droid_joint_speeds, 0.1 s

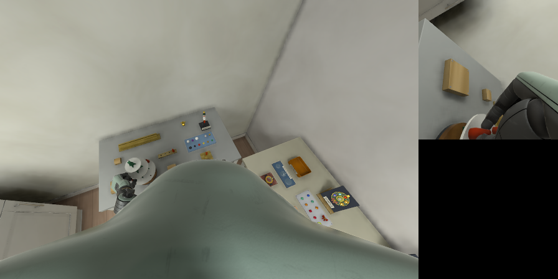R joints -78 -5 108 -33 -62 1, 290 442 906, 52 -8 -85, 30 95 9, 0, tips 20 42 148, 22 69 150, 8 54 76, -13 52 67. Torso joints 755. Base. Camera 96 0 1718, 49 0 -87, -1 -100 0

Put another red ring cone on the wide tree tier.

[0.00, 0.00, 0.00, 0.00, 0.00, 0.00, 0.99, 0.000, 0.000, 0.000, 0.000, 0.000, 0.000, 0.000, 0.000, 0.000, 0.000, 0.000, 0.000, 0.000, 0.000, 0.000, 0.00]
